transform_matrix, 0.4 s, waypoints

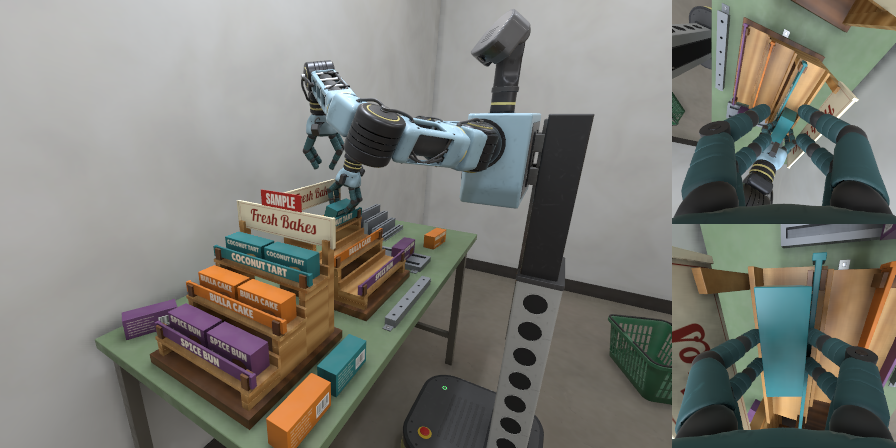R 512 83 231, 28 0 -96, -96 0 -28, 42, tips 18 -29 131, 19 29 131, -19 29 131, -19 -29 131. L 443 280 408, 9 -22 -97, 93 38 0, 28, tips 19 22 131, 19 -22 131, -19 -22 131, -19 22 131. Base. Camera -95 1050 532, 52 -80 -31, -84 -55 0
right matrix: 0.001 -0.960 0.280 0.512 -1.000 -0.002 -0.003 0.083 0.004 -0.280 -0.960 0.231; gripper: 0.042; thumb: 0.018 -0.029 0.131; index: 0.019 0.029 0.131; middle: -0.019 0.029 0.131; ring: -0.019 -0.029 0.131
left matrix: -0.365 0.927 0.091 0.443 0.899 0.376 -0.223 0.280 -0.241 0.000 -0.971 0.408; gripper: 0.028; thumb: 0.019 0.022 0.131; index: 0.019 -0.022 0.131; middle: -0.019 -0.022 0.131; ring: -0.019 0.022 0.131
base: 0.000 0.000 0.000

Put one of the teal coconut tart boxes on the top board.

right matrix: 0.002 -0.960 0.279 0.511 -1.000 -0.003 -0.003 0.083 0.004 -0.279 -0.960 0.229; gripper: 0.050; thumb: 0.018 -0.033 0.131; index: 0.019 0.033 0.131; middle: -0.019 0.033 0.131; ring: -0.019 -0.033 0.131
left matrix: -0.365 0.927 0.091 0.444 0.899 0.376 -0.223 0.280 -0.241 0.000 -0.971 0.408; gripper: 0.027
